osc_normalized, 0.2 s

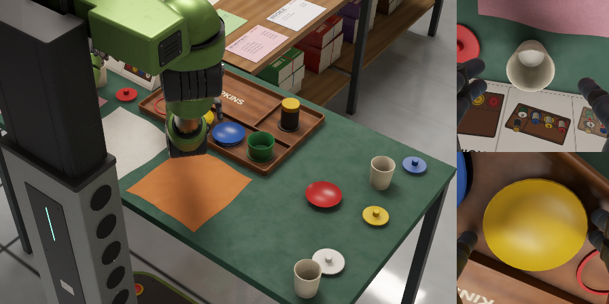R 481 110 806, 0 0 -100, -60 80 -1, 113, tips 0 -66 145, 12 64 147, -12 64 146. L 428 508 906, 1 0 -100, -7 100 0, 92, tips 0 55 145, 12 -55 147, -12 -55 147. Base. Camera -771 -979 2168, 58 45 -67, 61 -79 -1

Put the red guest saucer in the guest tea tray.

[0.000, -0.004, 0.140, 0.000, 0.000, 0.000, -0.80, 0.000, 0.000, 0.000, 0.000, 0.000, 0.000, 0.000, 0.000, 0.000, 0.000, 0.000, 0.000, 0.000, 0.000, 0.000, -0.47, 0.000, 0.000, 0.000, 0.000, 0.000, 0.000, 0.000, 0.000, 0.000, 0.000, 0.000, 0.000]
